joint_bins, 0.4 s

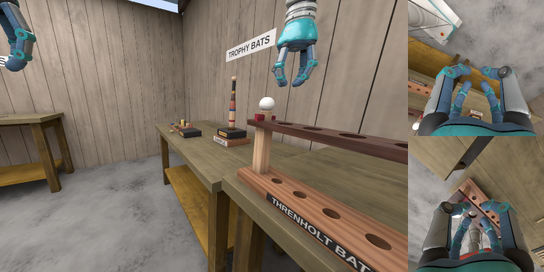R joints 118 68 -105 85 -61 86 20, 508 -317 274, 2 0 -100, -97 -26 -1, 29, tips 0 -22 123, 22 0 123, 0 21 122, -21 0 123. L joints 102 63 -71 97 -71 99 148, 465 231 289, 3 -1 -100, -1 100 -1, 28, tips 0 20 123, 21 0 123, 0 -21 123, -21 0 123. Torso joints 396. Base. Head -12 15. Camera 169 -20 237, 94 -20 -26, -21 -98 0

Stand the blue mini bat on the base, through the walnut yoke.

129 129 128 130 128 128 129 60 128 128 128 128 128 128 128 128 128 128 128 128 128 129 128 130 128 128 129 56 128 128 128 128 128 128 128 128 128 128 128 128 128 99 132 117 128 128
